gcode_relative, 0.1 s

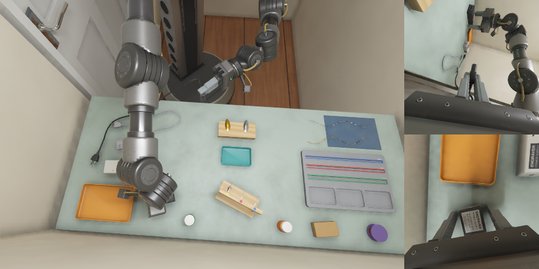R 566 -685 17, -12 -26 -96, -89 46 -1, 70. L 410 -325 118, -9 -99 -14, 2 -15 99, 12. Camera 692 -581 753, -25 23 -94, 66 75 1

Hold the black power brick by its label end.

T1 G91 G1 X0.2 Y0.3 Z-0.3 A0.0 B0.0 C0.0 S29.6
T2 G91 G1 X0.0 Y0.0 Z0.0 A0.0 B0.0 C0.0 S0.0
